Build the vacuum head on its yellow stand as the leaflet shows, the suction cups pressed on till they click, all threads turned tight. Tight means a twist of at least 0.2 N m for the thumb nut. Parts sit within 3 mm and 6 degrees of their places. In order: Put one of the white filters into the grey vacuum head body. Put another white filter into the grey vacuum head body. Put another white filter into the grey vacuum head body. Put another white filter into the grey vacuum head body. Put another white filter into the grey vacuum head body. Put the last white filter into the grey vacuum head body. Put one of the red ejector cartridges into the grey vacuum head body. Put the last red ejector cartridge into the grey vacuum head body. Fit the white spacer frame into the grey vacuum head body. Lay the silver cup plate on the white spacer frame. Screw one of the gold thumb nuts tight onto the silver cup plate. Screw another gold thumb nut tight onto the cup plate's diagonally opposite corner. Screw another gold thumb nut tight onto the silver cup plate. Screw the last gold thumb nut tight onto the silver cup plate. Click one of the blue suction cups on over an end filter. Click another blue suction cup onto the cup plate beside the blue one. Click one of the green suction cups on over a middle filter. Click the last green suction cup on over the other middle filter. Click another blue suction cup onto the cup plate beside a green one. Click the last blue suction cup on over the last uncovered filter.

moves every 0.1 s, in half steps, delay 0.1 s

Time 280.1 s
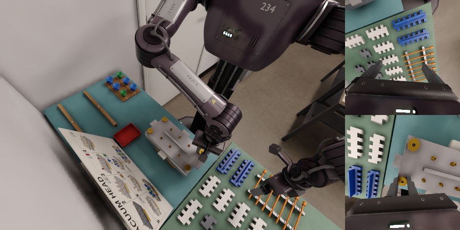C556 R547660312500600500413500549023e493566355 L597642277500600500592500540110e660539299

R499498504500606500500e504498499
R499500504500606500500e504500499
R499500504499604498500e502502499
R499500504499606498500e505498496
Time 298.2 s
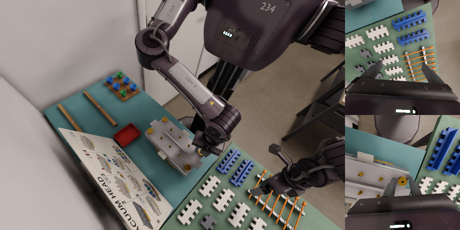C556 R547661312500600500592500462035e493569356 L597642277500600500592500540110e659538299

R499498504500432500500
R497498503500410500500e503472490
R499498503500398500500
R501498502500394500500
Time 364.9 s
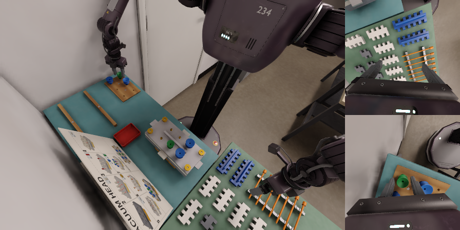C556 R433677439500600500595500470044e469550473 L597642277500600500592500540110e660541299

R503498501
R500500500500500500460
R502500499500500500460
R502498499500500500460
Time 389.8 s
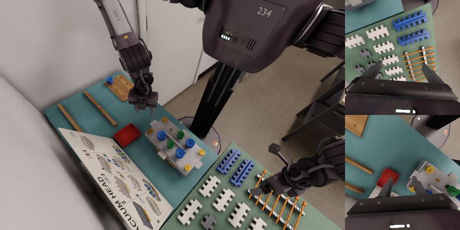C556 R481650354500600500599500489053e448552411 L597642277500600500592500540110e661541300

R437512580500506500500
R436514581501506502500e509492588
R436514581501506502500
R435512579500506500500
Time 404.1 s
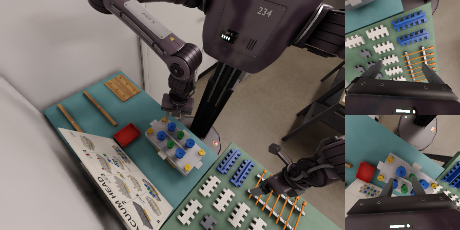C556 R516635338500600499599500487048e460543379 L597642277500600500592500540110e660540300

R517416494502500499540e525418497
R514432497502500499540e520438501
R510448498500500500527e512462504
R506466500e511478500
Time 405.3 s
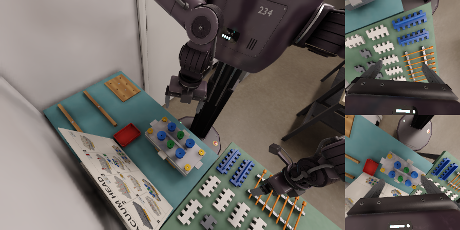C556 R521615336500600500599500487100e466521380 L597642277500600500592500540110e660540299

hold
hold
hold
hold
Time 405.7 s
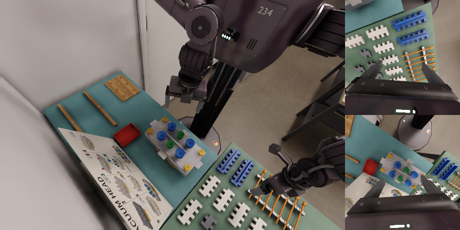C556 R521615336500600500599500487100e466521380 L597642277500600500592500540110e660540299

done
